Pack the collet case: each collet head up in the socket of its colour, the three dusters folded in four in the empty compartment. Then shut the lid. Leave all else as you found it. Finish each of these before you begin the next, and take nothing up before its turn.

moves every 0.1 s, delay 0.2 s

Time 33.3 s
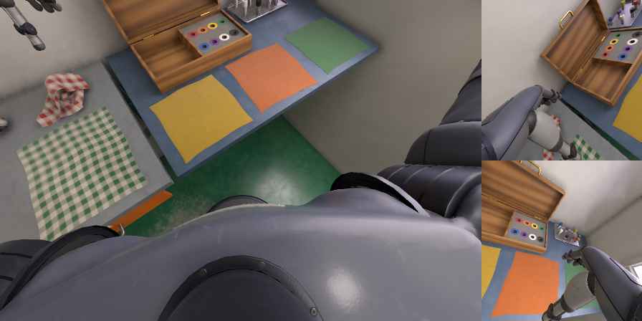C568 R526539362500600500480500598096t515488623i521606624m504606625r487607622l472604602e602524317 L409547338500600500520500402096t515512623i521394624m504394625r487393622l472396602e369522251 E488569

B500500415
L501499500 B500500415
R500500499 B500500415
B500500415
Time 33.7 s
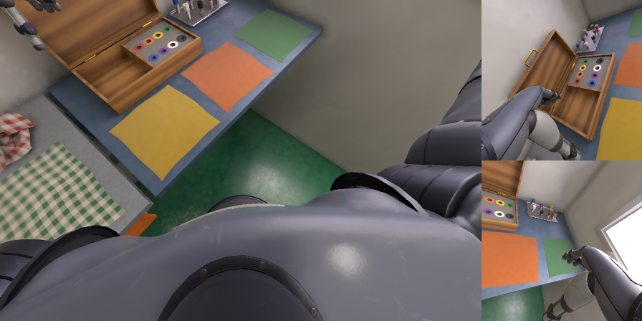C568 R526539362500600500480500598096t515488623i521606624m504606625r487607622l472604602e602524317 L409547338500600500520500402096t515512623i521394624m504394625r487393622l472396602e369522251 E488569

B500500416
L500500499 B500500418
B500500420
B500500422
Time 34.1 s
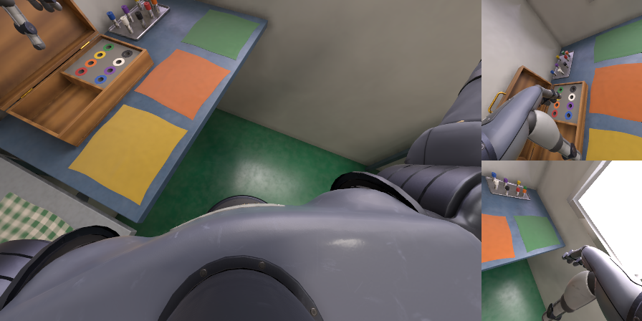C568 R526539362500600500480500598096t515488623i521606624m504606625r487607622l472604602e602524317 L409547338500600500520500402096t515512623i521394624m504394625r487393622l472396602e369522251 E488569

B500500425
B500500429
B500500433
B500500436
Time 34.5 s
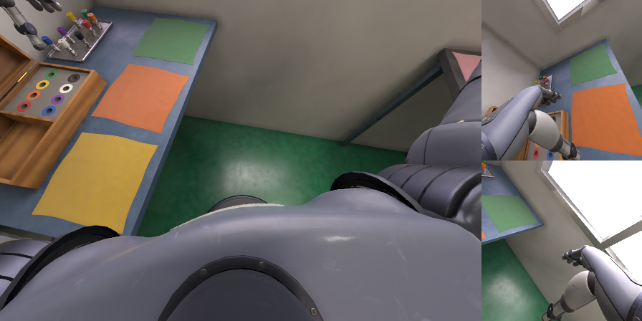C568 R526539362500600500480500598096t515488623i521606624m504606625r487607622l472604602e602524317 L409547338500600500520500402096t515512623i521394624m504394625r487393622l472396602e368522251 E488569

B500500441
L499500499 B500500446
R499500500 B500500452
B500500457
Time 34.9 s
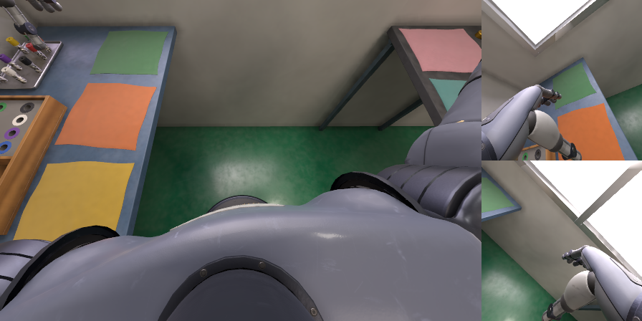C568 R526539362499600500480500598096t515488623i521606624m504606625r487607622l472604602e602524317 L409547338500600500520500402096t515512623i521394624m504394625r487393622l472396602e368522251 E488569

B500500462
B500500468
B500500475
L499499499 B500500481
